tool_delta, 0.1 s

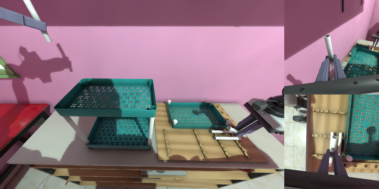R 456 426 234, -7 100 6, 9 -5 99, 13. L -317 23 367, 71 42 57, 63 0 -78, 13. Base. Head 0 40. Camera 518, 0 64 77, 100 0 0

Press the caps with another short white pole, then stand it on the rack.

R498512491498518503487 L500500500500500500487 B500500500
